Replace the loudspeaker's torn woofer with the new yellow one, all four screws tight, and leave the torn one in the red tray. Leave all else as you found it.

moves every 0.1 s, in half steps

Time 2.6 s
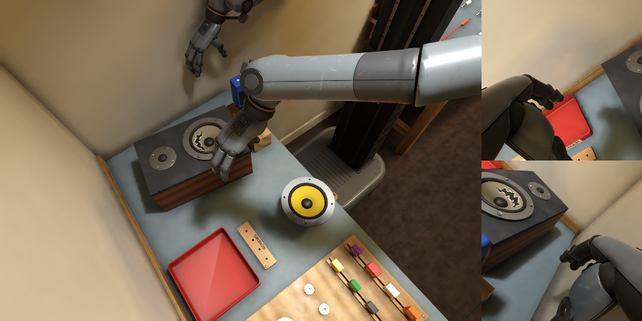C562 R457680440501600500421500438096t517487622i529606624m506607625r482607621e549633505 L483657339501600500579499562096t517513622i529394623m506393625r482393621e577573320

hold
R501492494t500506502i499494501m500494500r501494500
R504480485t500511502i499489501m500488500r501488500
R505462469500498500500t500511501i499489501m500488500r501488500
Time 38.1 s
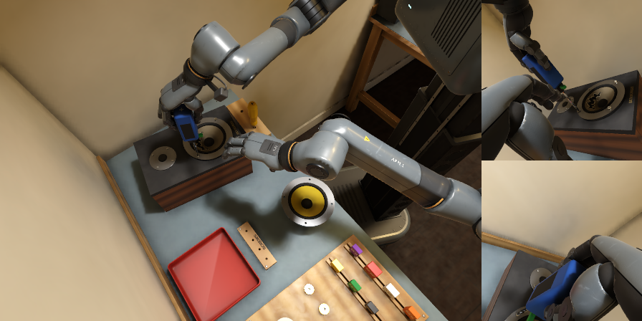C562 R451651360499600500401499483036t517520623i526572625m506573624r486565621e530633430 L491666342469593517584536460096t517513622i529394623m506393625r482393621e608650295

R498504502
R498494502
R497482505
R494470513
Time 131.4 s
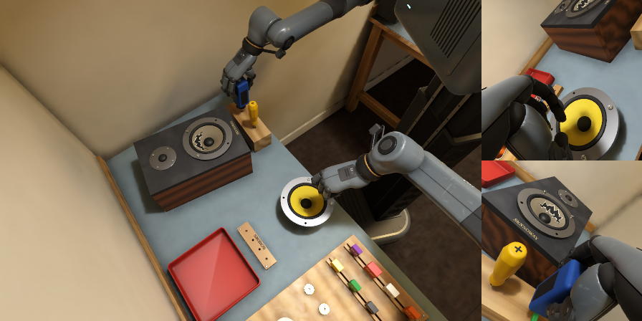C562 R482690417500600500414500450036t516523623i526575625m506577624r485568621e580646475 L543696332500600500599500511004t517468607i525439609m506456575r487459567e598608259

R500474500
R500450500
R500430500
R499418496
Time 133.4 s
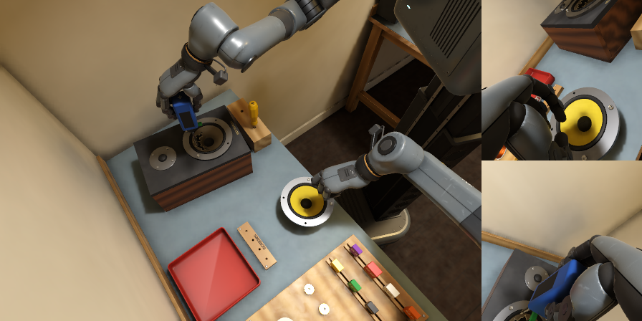C562 R451645362501600500402501482036t517523623i526575625m506576625r486568621e528631432 L543696332500600500599500512004t517468607i525439609m506456575r487459567e598608259

R489508482
hold
hold
hold
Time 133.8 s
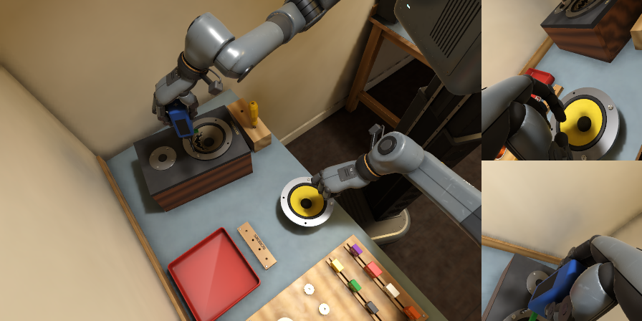C562 R450647360500600500401500483036t518523623i526575625m506576625r486568621e528631430 L543696332500600500599500512004t517468607i525439609m506456575r487459567e598608259

hold
R508500497
R513502494
R515508493
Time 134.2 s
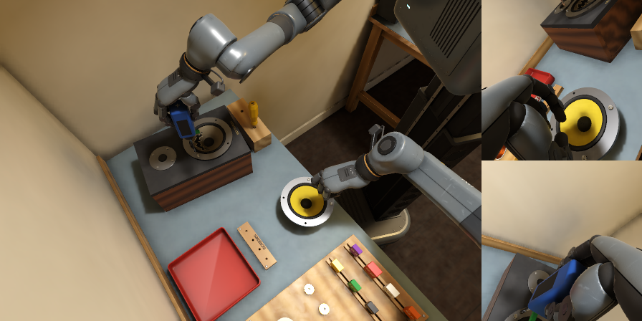C562 R451647359500600500401500483036t518523623i526575625m506576625r486568621e528631430 L543696332500600500599500511004t517468607i525439609m506456575r487459567e598608259

R511514496
R506518499
R502518500
R500516500
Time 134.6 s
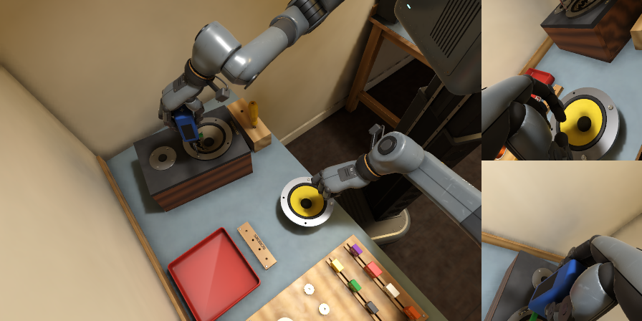C562 R452651359499600499401499483036t518523623i526575625m506576625r486568621e530633430 L543696332500600500599500511004t517468607i525439609m506456575r487459567e598608259

R502516502
R500518502502502498500t503530490
hold
R498516502502500498500
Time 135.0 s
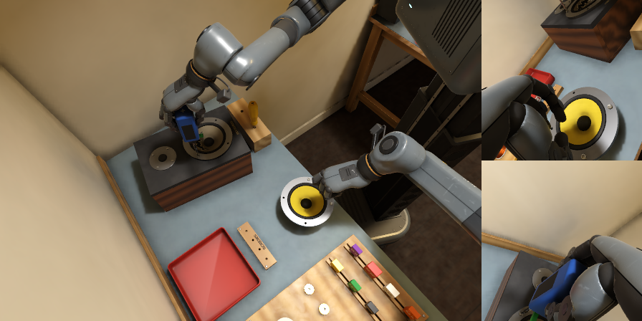C562 R453651358499600499401499484036t517523623i526575625m506576624r486568621e530633430 L544695332500600500599500512004t517468607i525439609m506456575r487459567e598608259

hold
L498500500
hold
hold
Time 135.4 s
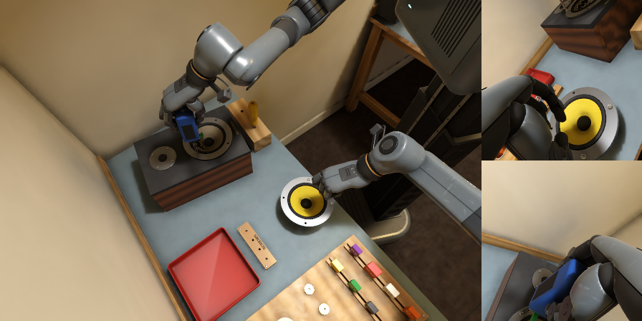C562 R453651358499600499401499484036t517523623i526575625m506576624r486568621e530633430 L544695332500600500599500512004t517468607i525439609m506456575r487459567e598608259

R496518503
hold
hold
hold
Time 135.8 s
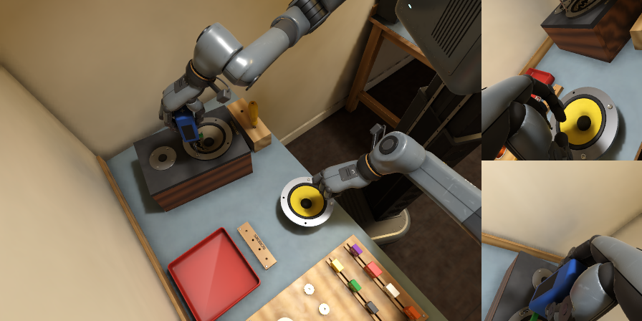C562 R453651358499600500401499484036t517523623i526575625m506576624r486568621e530633430 L544695332500600500599500512004t517468607i525439609m506456575r487459567e598608259

hold
hold
R499516504
R498508502
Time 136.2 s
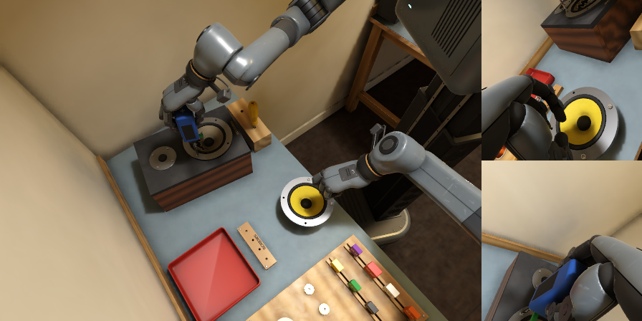C562 R453651358499600500401499484036t517523623i526575625m506576624r486568621e530633430 L544695332500600500599500512004t517468607i525439609m506456575r487459567e598608259

R499500504
R497488507
R492476514
R484474535
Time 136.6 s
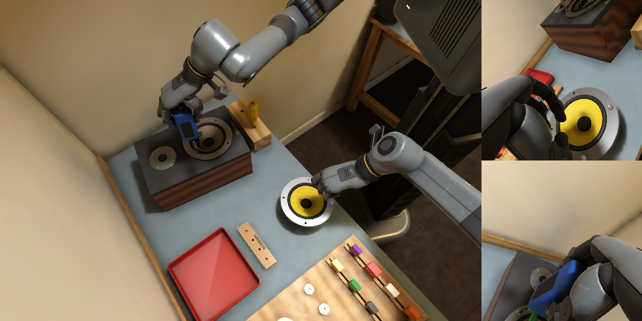C562 R451649360500600500401500484036t517523623i526575625m506576625r486568621e529632430 L543696332500600500599500511004t517468607i525439609m506456575r487459567e598608259

R476484561
R466492577
R463496579
R468498564
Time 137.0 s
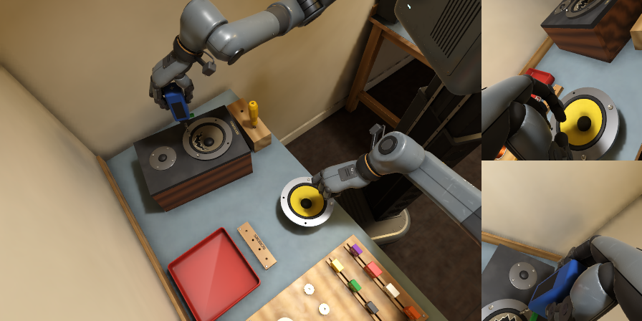C562 R445647375500600500401500484036t517523623i526575625m506576625r486568621e529632438 L543695332500600500599500511004t517468607i525439609m506456575r487459567e598608259

R479498544
R490496522
hold
hold
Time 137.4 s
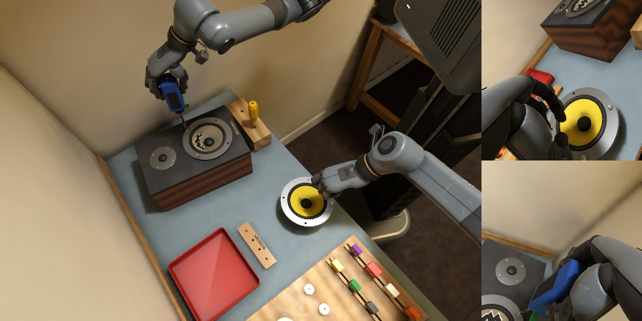C562 R442647381500600500401500484036t517523623i526575625m506576625r486568621e529632441 L543696332500600500599500511004t517468607i525439609m506456575r487459567e598608259

hold
R500504502
R498510500
R500516500
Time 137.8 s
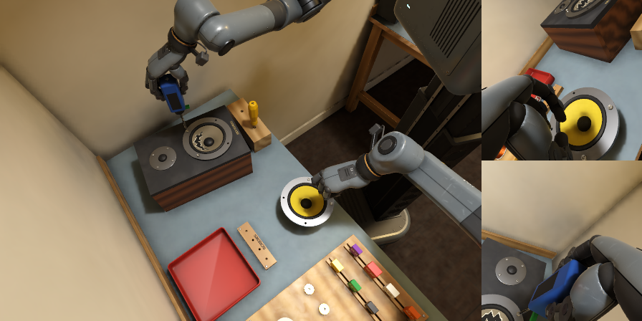C562 R441648381500600500401500484036t517523623i526575625m506576625r486568621e529632441 L543696332500600500599500512004t517468607i525439609m506456575r487459567e598608259

R500518498e501502506
R502520498
R500516500
R502518502
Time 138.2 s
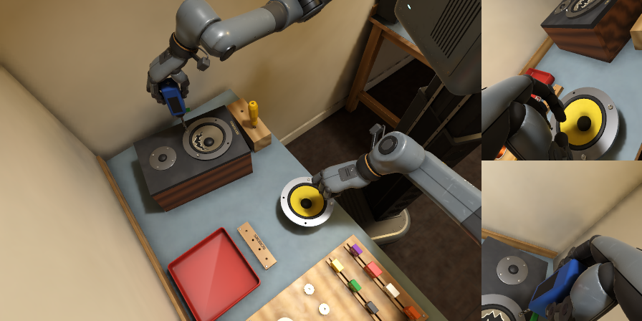C562 R441651381499600500401499484036t517523623i526575625m506576625r486568621e529633442 L544695332500600500599500512004t517468607i525439609m506456575r487459567e598608259

R500520502
hold
hold
hold
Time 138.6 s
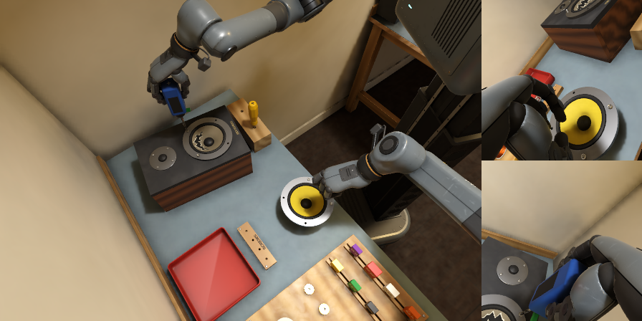C562 R442651380499600500401499484036t517523623i526575625m506576625r486568621e529633442 L544695332500600500599500512004t517468607i525439609m506456575r487459567e598608259

hold
hold
hold
hold
